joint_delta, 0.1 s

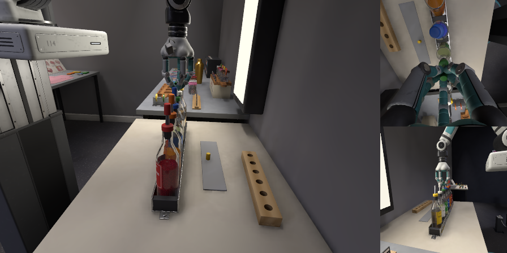R joints -19 22 126 0 31 -109, 451 136 263, 0 0 -100, -61 79 0, 9, tips 0 -13 145, 13 -5 146, 8 10 145, -8 10 145, -12 -4 145. Torso joints 861. Base. Camera 625 -525 401, -17 91 -39, 98 20 4

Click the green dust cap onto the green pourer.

R501499501501500498491t500501499i496501499m498497498r502498499l503501499 B500500500
